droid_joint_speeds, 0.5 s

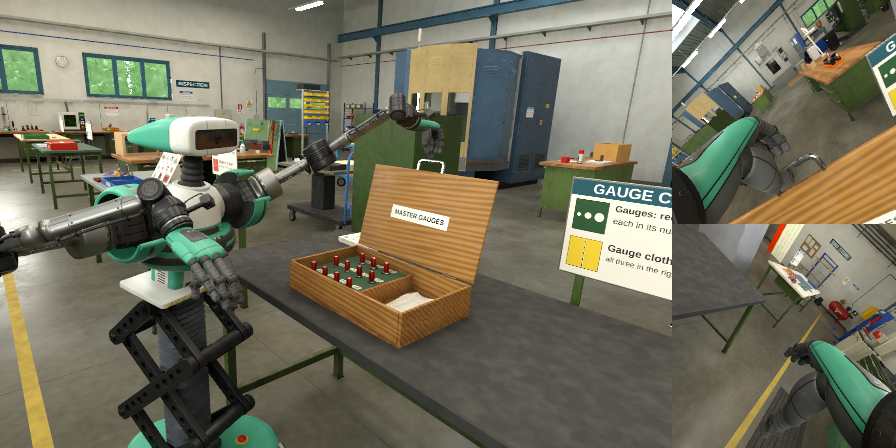R joints 110 93 -77 135 -108 76 -132, 442 -314 245, 17 -2 -98, 98 -9 17, 96, tips 15 -12 123, 21 106 124, 4 106 125, -13 107 121, -28 104 102. L joints 138 46 -102 57 46 -96 60, 593 532 466, 15 36 -92, -35 -85 -39, 25, tips 15 -27 124, 21 -66 125, 4 -67 125, -13 -67 122, -28 -69 109. Torso joints 226. Base. Camera 978 -843 573, -46 85 -25, 88 48 3

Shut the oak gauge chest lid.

[0.00, 0.00, 0.00, 0.00, 0.00, 0.00, 0.00, 0.00, 0.000, 0.000, 0.000, 0.000, 0.000, 0.000, 0.000, 0.000, 0.000, 0.000, 0.000, 0.000, 0.000, 0.000, 0.000, -0.02, 0.02, 0.00, 0.02, -0.01, 0.01, 0.02, 0.74, 0.000, 0.000, 0.000, 0.000, 0.000, 0.000, 0.000, 0.000, 0.000, 0.000, 0.000, 0.000, 0.000, 0.000, 0.000, 0.000, 0.000, 0.000, 0.000]
